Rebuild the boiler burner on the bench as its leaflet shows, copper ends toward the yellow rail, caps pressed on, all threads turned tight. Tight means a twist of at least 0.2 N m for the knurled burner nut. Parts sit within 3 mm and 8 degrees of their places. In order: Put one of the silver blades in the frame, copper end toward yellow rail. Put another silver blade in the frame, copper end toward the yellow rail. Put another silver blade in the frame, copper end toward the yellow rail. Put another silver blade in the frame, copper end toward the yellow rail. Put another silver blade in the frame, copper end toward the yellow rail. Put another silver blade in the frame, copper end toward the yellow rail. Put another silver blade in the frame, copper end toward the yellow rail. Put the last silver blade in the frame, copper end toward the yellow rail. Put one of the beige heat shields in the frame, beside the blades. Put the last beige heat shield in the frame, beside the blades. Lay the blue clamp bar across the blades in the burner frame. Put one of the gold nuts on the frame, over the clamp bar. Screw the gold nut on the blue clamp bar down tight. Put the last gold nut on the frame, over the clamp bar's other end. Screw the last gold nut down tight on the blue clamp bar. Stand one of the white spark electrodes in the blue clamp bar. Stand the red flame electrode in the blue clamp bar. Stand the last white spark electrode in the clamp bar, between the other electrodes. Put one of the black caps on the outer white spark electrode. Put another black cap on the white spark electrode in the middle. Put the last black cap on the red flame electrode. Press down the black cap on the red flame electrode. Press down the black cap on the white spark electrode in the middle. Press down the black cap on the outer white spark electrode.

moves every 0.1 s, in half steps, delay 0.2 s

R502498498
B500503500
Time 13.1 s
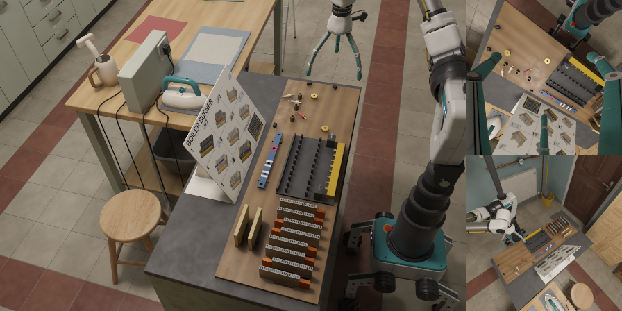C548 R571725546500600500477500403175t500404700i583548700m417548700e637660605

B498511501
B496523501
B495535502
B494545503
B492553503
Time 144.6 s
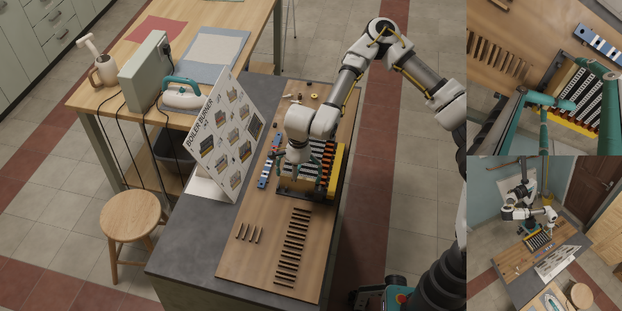C548 R530777460499600499531501595121t500553654i565536702m435536702e596684521

hold
R502500498
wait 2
Ri503502500m497502500
Ri504502500m496502500
hold
Ri505503499m495503499
Rm496503499
Ri503503498m497503498
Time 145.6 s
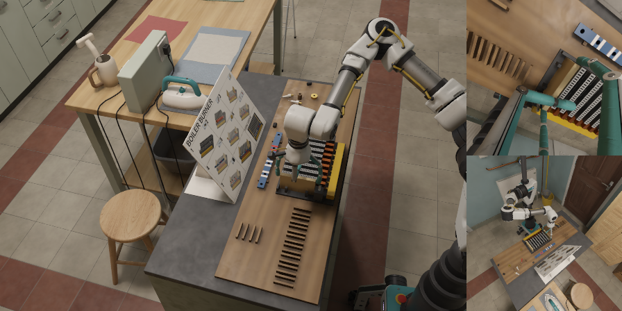C548 R530778460500600499531501595126t500553654i568538702m432537702e596684521

hold
hold
Rm500501500
R502498498
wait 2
R502490498
R502478498e509490502
R502464498e510484500
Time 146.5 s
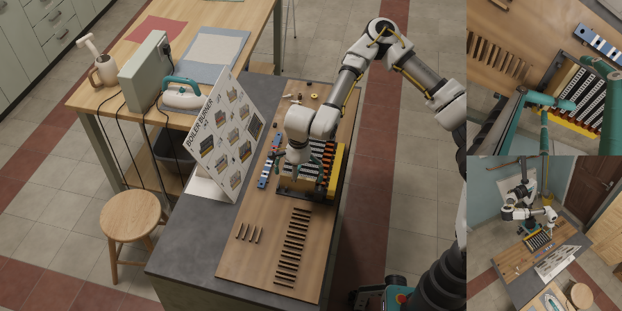C548 R530778460499600499531501595133t500553654i572541700m428541700e596684521

R502456498e510484500
R501466496e508488501
R501480496
hold
hold
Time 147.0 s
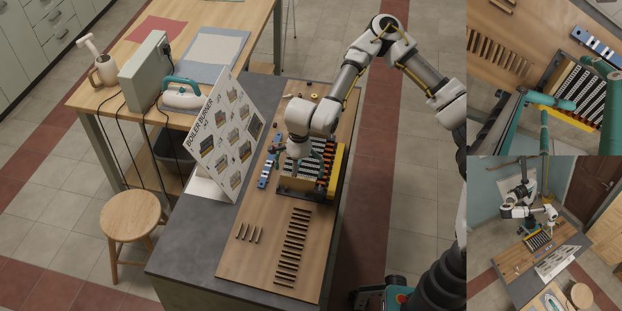C548 R530771460499600499531501595133t500553654i572541700m428541700e598681521

hold
R494492513500478500500t500445538i496498500m504498500
R489486528500452502500t500416545i491495499m509495499
R483486542500430502500i491495500m510494500
R482490544500418502500i490495500m510494500e510522519
R479496542502412500500t500493501i489494500m511494500e505524515
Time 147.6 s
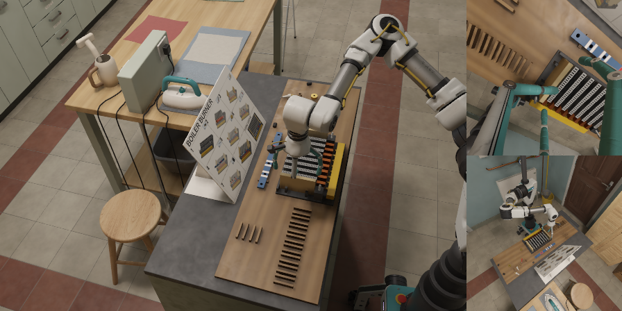C548 R529770463499600499515501599096t500487696i565537700m435538699e599683523

R479496540502406502500i490494500m510494500e502522512
R480498536502404502500i490494500m510494500e503526514
R484498535500402502500i490494500m511494500e503526514
R485498531500402500500i490494500m510494500e502524512
R485498531502402500500i490494500m510494500e499520508
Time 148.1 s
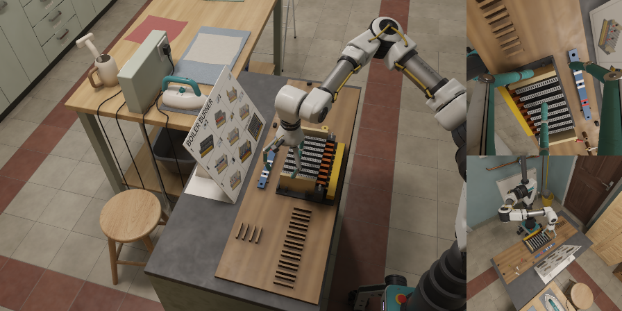C548 R524769472499600499450501587084t500470699i550529700m450529700e600687526

R485498527502402502500i490494500m510494500e499522508
R485496527502402502500i490494500m510494500e499518506
R489498526502402502500i489494500m510494500e501518508
R489496526500402500500t500501500i499499500m501499500
R490496524500400500500t500506499i495497499m505497499
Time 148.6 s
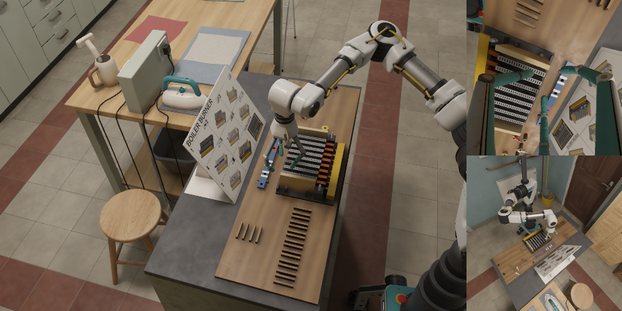C548 R521769479500600499405500532059t500470699i534519700m467519700e600691527

R490498524502400500500t500500501i498499500m502499500
R490498524502400502500t500498500i496498500m504498500e501516506
R492498524502402502500t500498500e501516506
R493496526500402502500t500499500i498499500m502499500e501514506
R494498525500400500500e503512506
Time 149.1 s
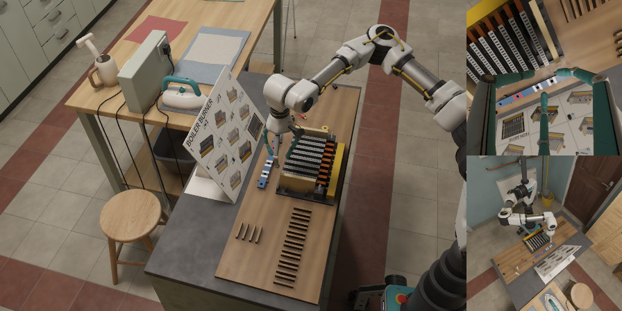C548 R518769485500600499409500459050t500470699i528516699m472516699e600695529

R493498528500400500500
R495498527502400500500
R495496529502402502500
R495498529502402502500
R494498532500402502500e505512507
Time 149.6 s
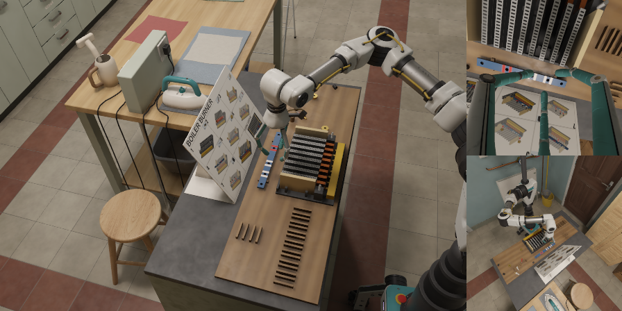C548 R517769491500600499460499408048t500470700i527515699m473515699e601698530

R494502532500402500500e501510504
R494506534502402500500e501510504
R494512534502402500500
R494520532502402500500
R495526529500404500500
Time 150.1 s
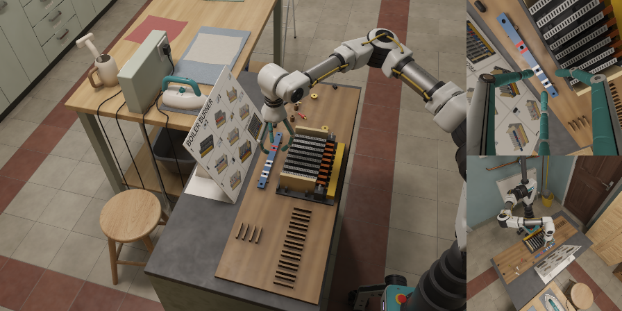C548 R515770499500600500531500405048t500470700i527515699m473515699e601700531

R498536523500406500500e503528508
R499544518500410502500e503526508
R502552510500420502500e501526506
R501556506500434502500e499528504
R502554502502458500500
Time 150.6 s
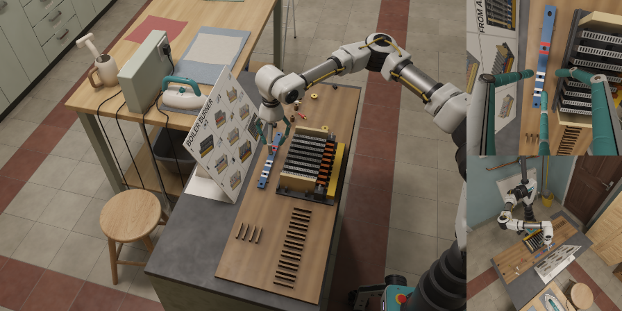C548 R514778505500600500585500447048t500470700i527515699m473515699e602705532

R502546500
R504528497
hold
hold
hold
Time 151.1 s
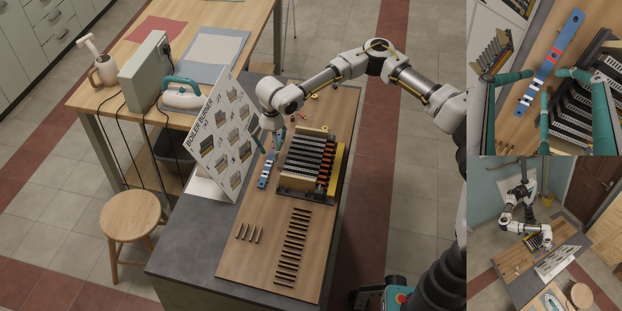C548 R514788505501600501595500469048t500470700i527515699m473515699e602709533

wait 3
R502496498
hold
hold
R499508496
R499522496498500500500
R501532496
R502532498
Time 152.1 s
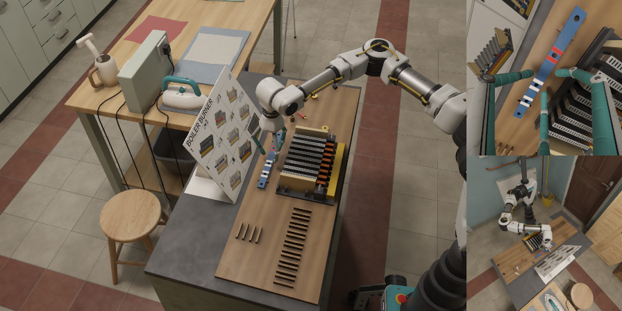C548 R514789505500600500595500469048t500470700i527515699m473515699e601710533

R502520498
R502510498
hold
hold
hold
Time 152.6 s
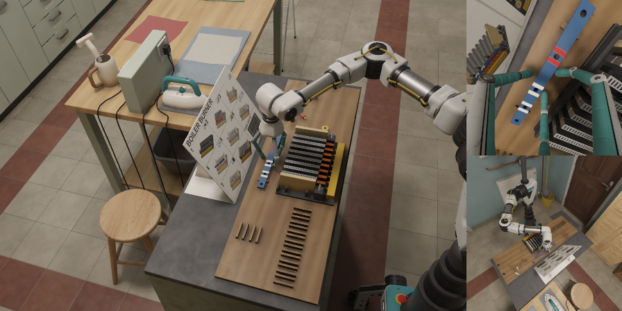C548 R514794505500600500595500469048t500470700i527515699m473515699e601712533

Rt500503500i498499500m502499500
Rt500509500i493496500m507496500
Rt500512500i490494500m510494500
Rt500506500i490494500m510494500
Rt500501500i496497500m499500500
Ri495496500
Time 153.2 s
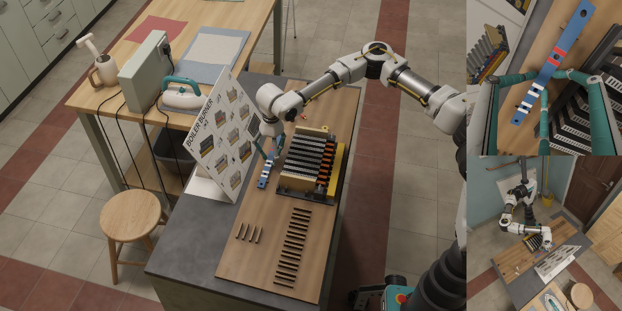C548 R514794505500600500595500469031t500478700i519512700m481512700e601712533

Rt500508498i496496498m505496498
Rt500511497i490493496m513492497
Rt500513496i488492495m515491496
Rm509492497
Ri494491497m504492498
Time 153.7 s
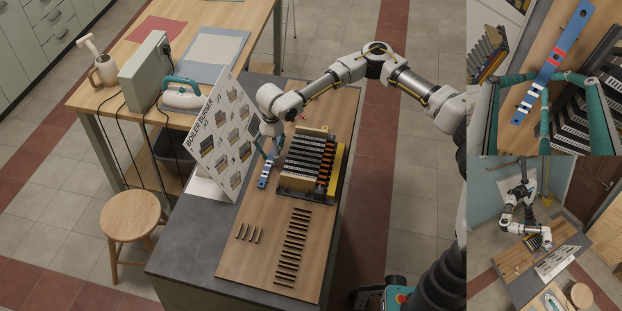C548 R514794505500600500595500469024t500478700i513511698m487511699e601712533

Ri496491498m502491498
Ri497490498
hold
R502496498
R502488498i498490498m502491498
R502474498
R502450498
R502424498i499490498m501491498e504470499
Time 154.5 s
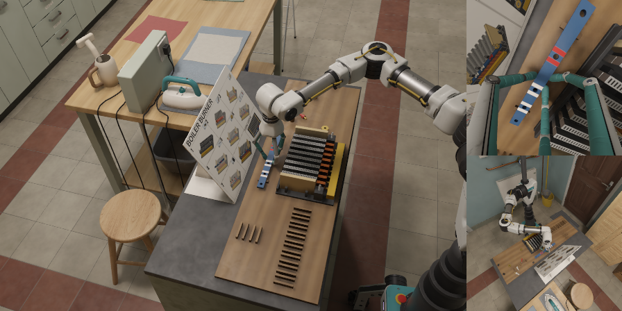C548 R514793505500600500595499469023t500478700i512510698m487510698e601712533

R513400494e508458501
R532384486e526452509
R565394476e547460524
R601424465m500491498e567480534
R626458457e585492541
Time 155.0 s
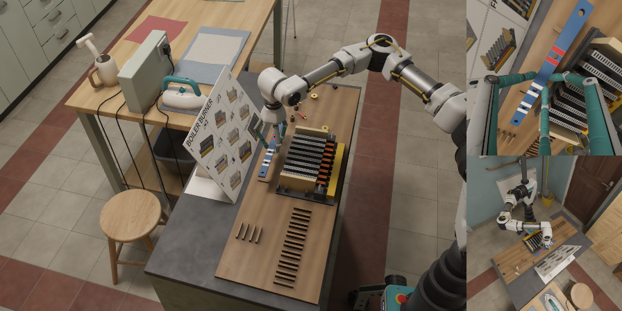C548 R518774503500600500595500469023t500477700i513509698m487509698e606703534

R640480454e593502544
R642492452i493494497m508494497e593508540
R640498452e585512533
R626506457e576514527
R605516462
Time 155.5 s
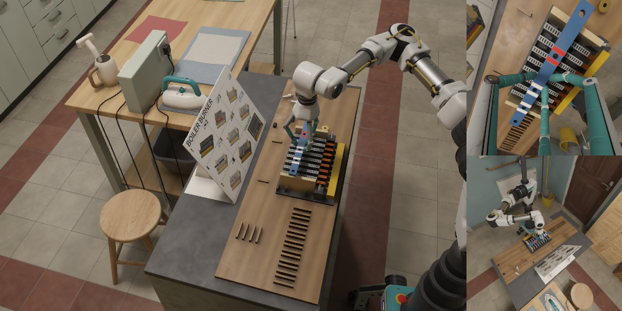C548 R546769494499600500595501469022t500478699i511510698m488510698e624703543

R574528472i495492497m505492498
R541534482
R519530490
R505518495i496491498m504491498
hold
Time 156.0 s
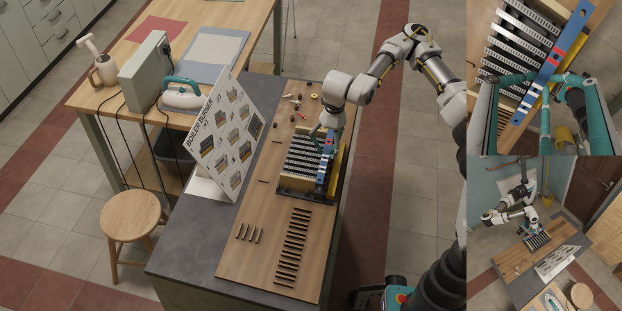C548 R561774489500600500595500469021t500478699i511510698m489510698e633706546

hold
Ri494493497m506493497
hold
hold
R506500497501500504500
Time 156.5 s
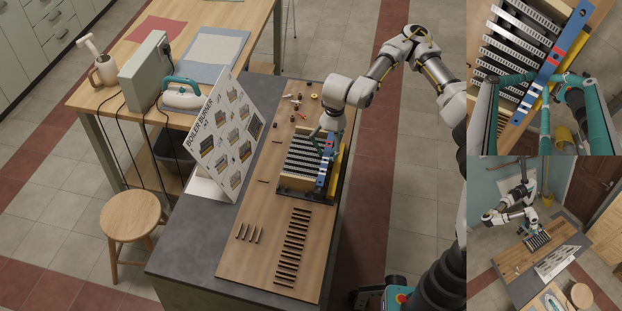C548 R561776489500600500595500469021t500478699i511510698m489510698e633707546

R508502497503500506500
R508504497503500506500
R504504497
R501506496
R500508498
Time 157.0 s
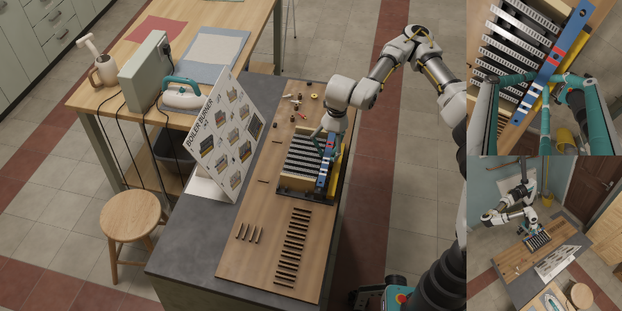C548 R562777489498600501595502469021t500478699i511510698m489510698e634708546

R502510498
R502510498
R502510498
R502510498
R502512498
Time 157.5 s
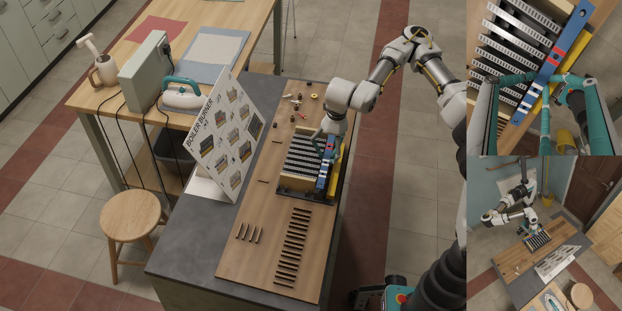C548 R562779489498600501595502469021t500478699i510510698m489510698e634709547

R502512498
R501510496
R501510496
R502510498
R502508498
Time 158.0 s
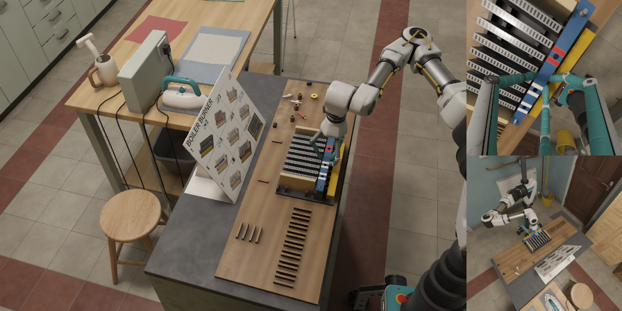C548 R562782489498600501595502469021t500478699i510510698m489510698e634710547

hold
R502496498
hold
hold
hold
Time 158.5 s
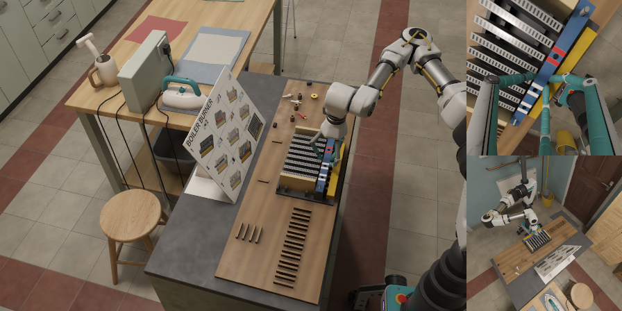C548 R562783489498600501595502469020t500478699i510510697m490510697e634710547

hold
hold
R502498498t500507498i497496499m503496499
Rt500501500i500499500m500499500
Rt500499500i501500500m499500500
Rt500499500i502501500m498501500
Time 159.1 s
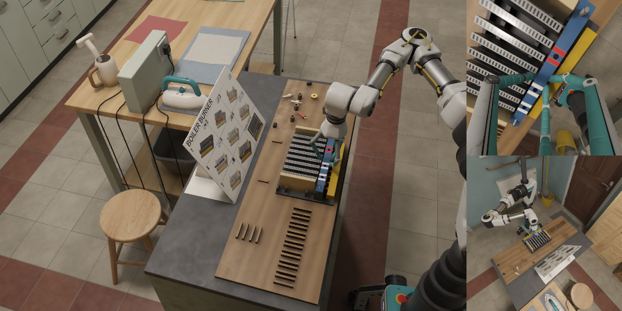C548 R562783489498600501595503469021t500477700i510510697m490510697e634710547

Rt500499500
Rt500498499i503502500m497502500
Rt500496500i508503501m491503501
Rt500497500i509502502m490503502
Rt500499500i508501502m492501502
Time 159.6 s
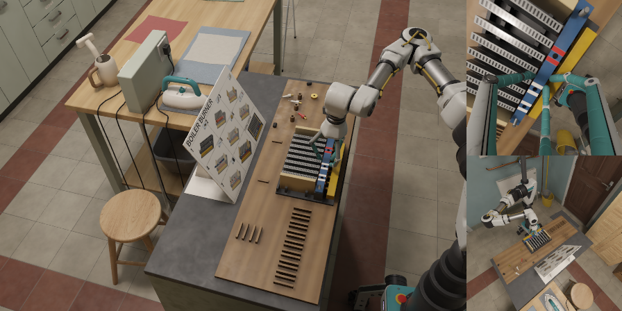C548 R562783489498600501595503469030t500473699i514512698m486512698e634710547

Rt500502500
hold
Rt500501500i501500500m499500500
Ri501500500
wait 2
R502482498t500499500i501500500m499500500
R502464500
